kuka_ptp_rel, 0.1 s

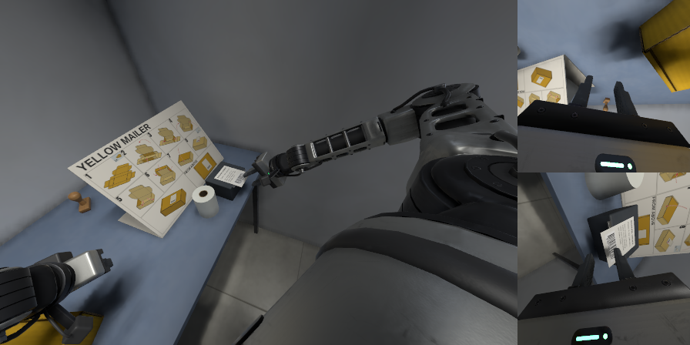R joints 79 78 -116 113 -145 15 -46, 453 -294 92, 63 35 -69, 60 34 72, 36. L joints 92 46 -119 127 -139 66 -86, 421 159 123, 50 -2 -87, 4 100 0, 40. Torso joints 466. Base. Head -39 45. Camera 104 -51 543, 56 -44 -70, -62 -78 0

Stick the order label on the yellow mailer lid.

R: PTP_REL {A1 0.40, A2 -1.70, A3 -0.05, A4 -1.34, A5 1.08, A6 0.01, A7 -0.35}
R: GRIP(30.0)
